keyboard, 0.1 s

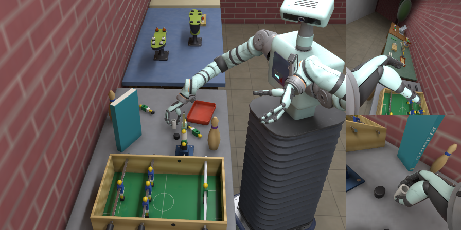R -31 1136 1428, 4 91 -40, -100 1 -9, 17, tips 12 24 104, 20 52 105, 5 55 105. L 240 651 895, -96 27 2, -6 -29 96, 81, tips 13 10 103, 18 -89 104, 3 -89 105. Base. Camera 1185, -2 60 80, 100 3 0

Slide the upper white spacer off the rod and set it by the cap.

R> f3 q1 x15 thumb 1 0 0
